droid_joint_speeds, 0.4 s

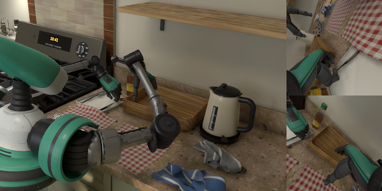R joints 95 39 -57 98 -121 97 -132, 585 -145 1076, 0 0 -100, 100 0 0, 96, tips 15 -12 123, 21 106 124, 4 106 125, -13 107 122, -28 104 102. L joints 100 17 -83 40 121 -75 -97, 679 62 951, 33 -12 -94, 33 95 0, 8, tips 17 -31 106, 18 -63 108, 7 -43 74, -10 -40 66, -22 -39 60. Torso joints 200. Base. Camera -503 -729 1638, 80 42 -42, 48 -87 4

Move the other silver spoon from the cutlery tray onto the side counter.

[0.00, 0.00, 0.00, 0.00, 0.00, 0.00, 0.00, 0.00, 0.000, 0.000, 0.000, 0.000, 0.000, 0.000, 0.000, 0.000, 0.000, 0.000, 0.000, 0.000, 0.000, 0.000, 0.000, -0.03, -0.06, 0.01, -0.11, -0.01, -0.01, -0.07, 0.92, 0.000, 0.000, 0.000, 0.000, 0.000, 0.000, 0.000, 0.000, 0.000, 0.000, 0.000, 0.000, 0.000, 0.000, 0.000, 0.000, 0.000, 0.000, 0.000]
